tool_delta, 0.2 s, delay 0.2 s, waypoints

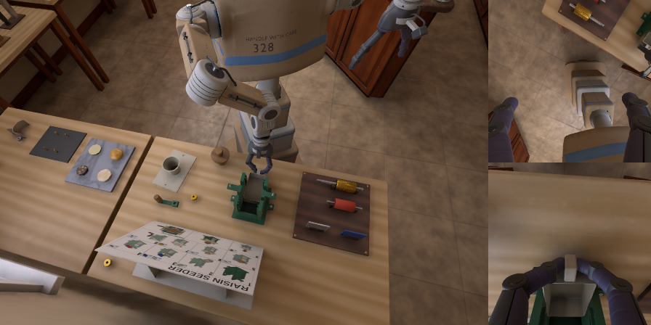R 20 885 440, -5 95 -31, 97 -2 -23, 6, tips 0 -11 145, 0 12 146. L 347 482 578, 0 100 0, -96 0 -29, 126, tips 0 75 146, 0 -74 147. Base. Camera 913, -4 88 48, 100 4 0

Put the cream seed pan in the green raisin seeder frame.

R457499519500499500494t500532479i500452460 L500499500 B500500501
